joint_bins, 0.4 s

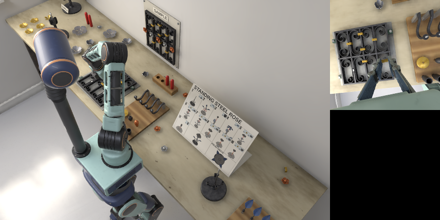R joints -37 35 37 107 -49 48 97, 299 434 118, 26 2 -96, 10 -100 1, 22. Torso joints 398. Base. Camera -289 -684 1468, 41 45 -80, 73 -68 0

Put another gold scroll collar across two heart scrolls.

81 180 120 45 127 167 143 1 129 128 128 128
